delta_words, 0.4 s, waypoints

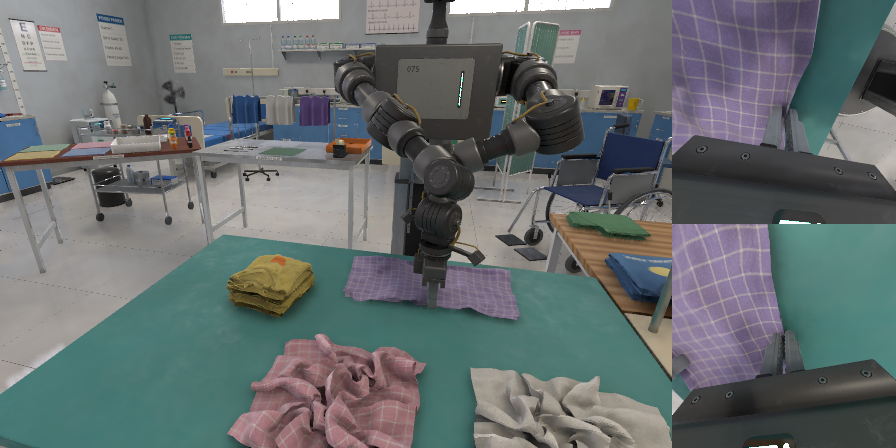R 219 482 729, 4 100 4, -27 5 -96, 6. L 261 484 901, -4 100 -3, 27 4 96, 9. Base. Camera 1277, 0 37 93, 100 0 0

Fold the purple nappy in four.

R right 0 tipaway 0 open 1 L down 2 tipaway 0 close 2 B500500500
